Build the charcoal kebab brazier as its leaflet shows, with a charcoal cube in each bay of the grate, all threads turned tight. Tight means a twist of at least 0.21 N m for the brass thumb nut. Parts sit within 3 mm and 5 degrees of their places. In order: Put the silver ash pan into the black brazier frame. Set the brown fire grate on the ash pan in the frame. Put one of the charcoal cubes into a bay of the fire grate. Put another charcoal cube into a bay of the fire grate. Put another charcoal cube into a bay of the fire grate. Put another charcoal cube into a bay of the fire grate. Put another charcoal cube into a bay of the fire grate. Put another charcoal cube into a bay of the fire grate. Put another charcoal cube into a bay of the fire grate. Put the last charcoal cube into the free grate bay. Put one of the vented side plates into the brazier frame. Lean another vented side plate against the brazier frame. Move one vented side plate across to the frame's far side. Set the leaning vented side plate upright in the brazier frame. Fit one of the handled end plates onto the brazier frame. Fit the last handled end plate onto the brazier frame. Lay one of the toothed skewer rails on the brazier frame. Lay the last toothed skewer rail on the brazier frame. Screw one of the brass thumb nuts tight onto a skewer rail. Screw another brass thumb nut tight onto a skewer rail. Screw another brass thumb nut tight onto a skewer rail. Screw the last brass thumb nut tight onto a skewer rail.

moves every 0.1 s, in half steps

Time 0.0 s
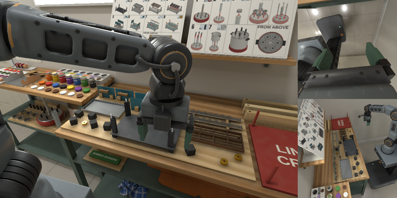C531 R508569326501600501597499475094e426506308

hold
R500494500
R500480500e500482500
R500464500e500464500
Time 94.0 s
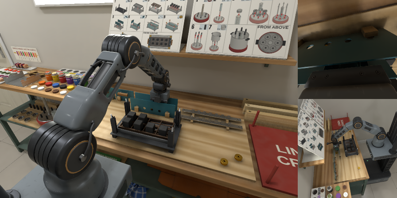C531 R510627443500600501594500466039e478530380

hold
hold
hold
R500496500
R500482500500500500490
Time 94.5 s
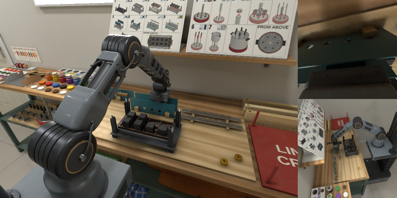C531 R510627443500600501594500466033e478530380

R500464500
R500438500
R500414500
R500400500
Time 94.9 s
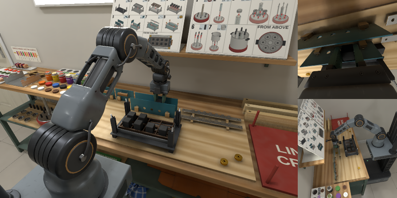C531 R510612443500600501594500466033e476524376

R500398498
R497414484
R493436466
R487468439
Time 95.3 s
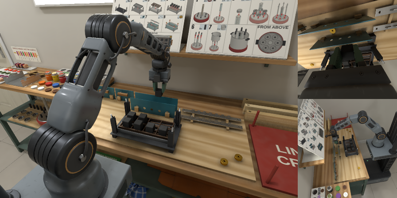C531 R509596438500600501594500466033e473515369

R481496415
R478516399
R480526397
R480538401
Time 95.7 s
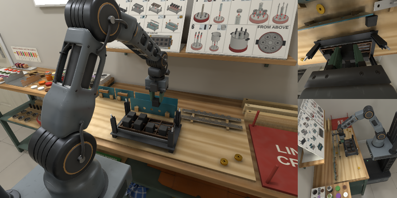C531 R505600417500600502594500466033e468505356

R481546411
R487548439
R493542468
R497526490
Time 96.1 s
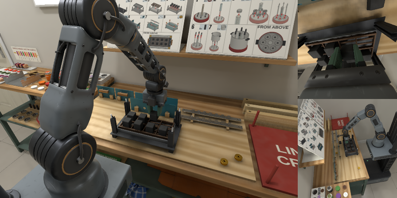C531 R503609406500600501594500466033e467503352

hold
hold
hold
hold
R500500500
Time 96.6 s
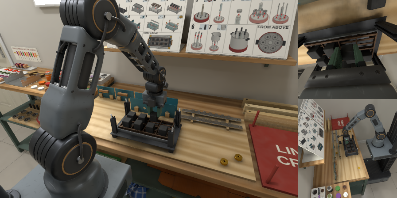C531 R503609406500600501594500466033e468503352

R500508500
R500522500
R500528498498502500500
R500526498
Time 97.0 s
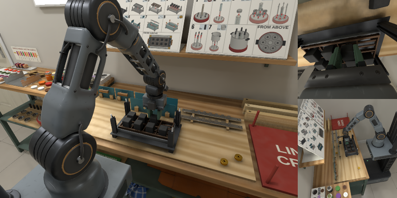C531 R503614405500600500594500465033e469504354

R500518500
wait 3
R500500500500500500510
hold
hold
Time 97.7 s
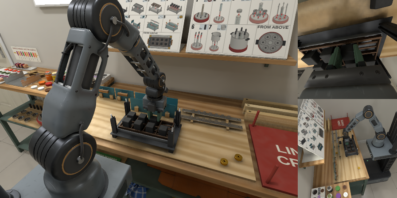C531 R503615405500600500594500465033e470505356

hold
hold
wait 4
R500498500
R500490500502502500500
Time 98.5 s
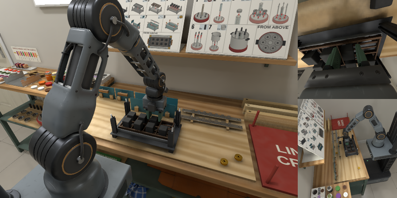C531 R503615405500600500594500465043e470505355

R502474500502508500500
R504462502500518500500
R504458502500528502500
R504462504500536502500
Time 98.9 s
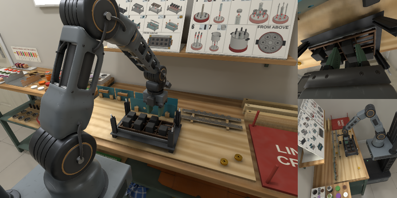C531 R503607406500600501587501451043e468503352

R506468502500538500500
R508472503500538500500
R506476504498538500500
R506480504500540500500
